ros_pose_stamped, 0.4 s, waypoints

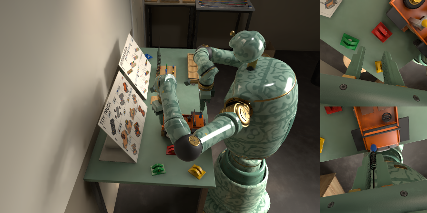R 270 147 222, 1 -1 -100, 43 -90 1, 11. L 380 326 229, 0 -1 -100, -58 -82 1, 31. Base. Camera 19 1031 1017, 36 -66 -66, -88 -48 0
right_pose: {position: {x: 0.2701, y: 0.1473, z: 0.2217}, orientation: {x: 0.976, y: 0.218, z: 0.003, w: 0.006}}
right_gripper: {position: 0.0111}
left_pose: {position: {x: 0.3796, y: 0.3256, z: 0.2290}, orientation: {x: 0.953, y: -0.302, z: 0.000, w: 0.005}}
left_gripper: {position: 0.0308}
base: {forward: 0.0000, left: 0.0000, turn_left: 0.000}

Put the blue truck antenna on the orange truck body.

right_pose: {position: {x: 0.2631, y: 0.1504, z: 0.1952}, orientation: {x: 0.976, y: 0.218, z: 0.001, w: 0.003}}
right_gripper: {position: 0.0000}
left_pose: {position: {x: 0.3798, y: 0.3255, z: 0.2288}, orientation: {x: 0.953, y: -0.302, z: 0.000, w: 0.005}}
base: {forward: 0.0000, left: 0.0001, turn_left: 0.000}
